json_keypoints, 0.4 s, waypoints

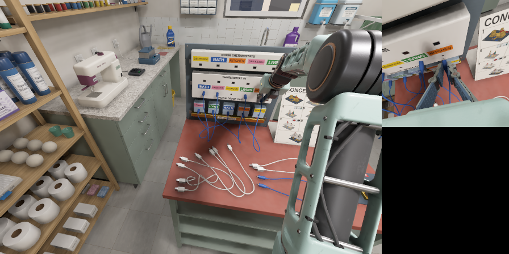R 746 -78 235, 62 0 -78, -1 -100 -1, 13. Base. Camera 4 149 636, 76 13 -64, 17 -99 0
{"arm": {"points": [671.3, -78.0, 328.4, 746.1, -61.7, 234.6, 745.8, -94.4, 234.4]}, "base": [0.0, 0.0, 0.000]}

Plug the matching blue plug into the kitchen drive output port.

{"arm": {"points": [685.1, -77.5, 333.1, 756.7, -68.3, 236.8, 756.7, -88.3, 236.9]}, "base": [-0.1, 0.0, 0.000]}
